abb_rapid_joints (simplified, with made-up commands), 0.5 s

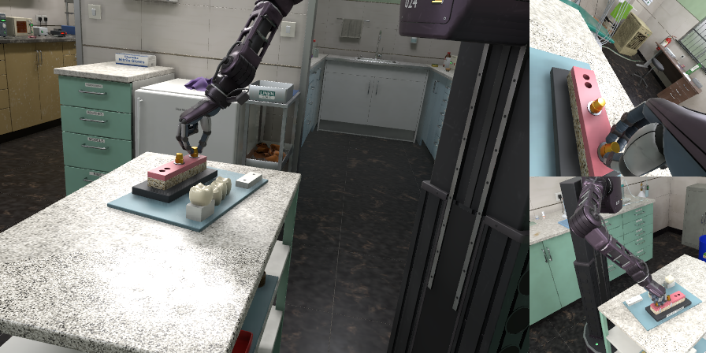R joints 72 74 -126 101 0 -24 98, 398 -363 77, -1 0 -100, 100 1 -1, 7, tips 12 28 104, 20 48 104, 5 49 105, -8 35 47, -18 34 43. Torso joints 862. Base. Camera 576 610 360, -32 -89 -32, -95 31 8
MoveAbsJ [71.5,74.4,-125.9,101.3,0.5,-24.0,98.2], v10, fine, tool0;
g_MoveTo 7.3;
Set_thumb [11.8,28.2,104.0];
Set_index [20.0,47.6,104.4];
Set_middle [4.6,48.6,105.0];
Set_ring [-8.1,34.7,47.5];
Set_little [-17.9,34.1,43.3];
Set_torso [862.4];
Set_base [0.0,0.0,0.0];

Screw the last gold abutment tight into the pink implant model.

MoveAbsJ [64.0,67.4,-116.1,106.0,16.8,-59.4,122.0], v80, fine, tool0;
g_MoveTo 0.0;
Set_thumb [16.3,49.2,96.0];
Set_index [18.5,39.4,100.9];
Set_middle [4.4,36.9,99.3];
Set_ring [-8.9,35.4,46.7];
Set_little [-17.8,34.8,42.6];
Set_base [-0.1,-0.1,0.0];
